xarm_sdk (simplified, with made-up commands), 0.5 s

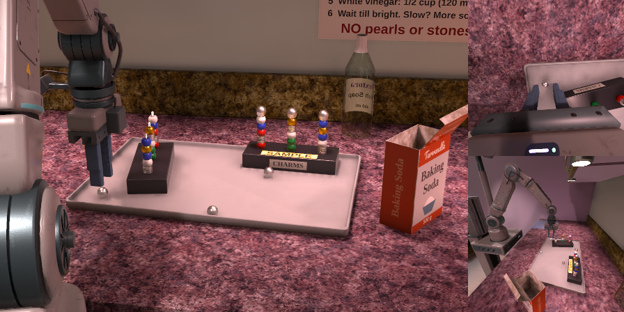R 516 70 47, 0 -1 -100, 100 -5 0, 28. Base. Camera -440 -298 494, 91 14 -39, 15 -99 -1
arm.set_servo_cartesian([516.3, 69.7, 46.8, -179.9, 0.3, 86.9])
arm.set_gripper_position(218)
base.move(0.0, 0.0, 0.0)

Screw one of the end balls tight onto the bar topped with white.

arm.set_servo_cartesian([515.1, 70.4, 25.2, -179.9, 0.3, 86.8])
base.move(0.1, 0.0, 0.0)
